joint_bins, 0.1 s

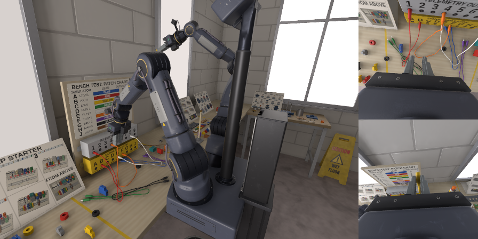R joints -73 -2 -37 69 -46 66 23, 491 -220 732, 88 0 -47, 0 -100 0, 11. L joints -35 34 -25 98 -14 41 23, 518 116 263, 26 0 -96, 0 -100 0, 21. Torso joints 583. Base. Camera -167 678 679, 47 -82 -32, -86 -51 4

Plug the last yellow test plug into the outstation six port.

128 128 128 128 128 128 128 0 128 128 128 128 128 128 128 48 128 128 128 128
